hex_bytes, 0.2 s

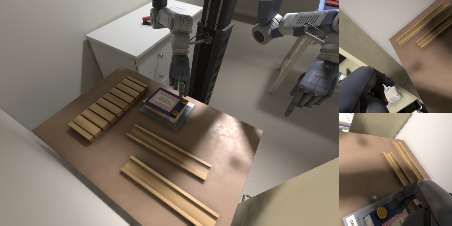R 58 462 475, 0 100 -4, 0 -4 -100, 33, tips 15 23 124, 24 71 126, 6 71 125, -10 40 66, -21 39 60. L 393 382 340, 0 100 0, 55 0 84, 63, tips 15 7 124, 15 -99 126, 6 -44 74, -10 -40 66, -21 -39 59. Base. Camera 571, 1 79 61, 100 -1 0

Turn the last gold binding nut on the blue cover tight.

7376466658347F9956A8C800800800800800800800800800800800800800800800800800800800800800584800800800800800800800800800800800800800800800800800800
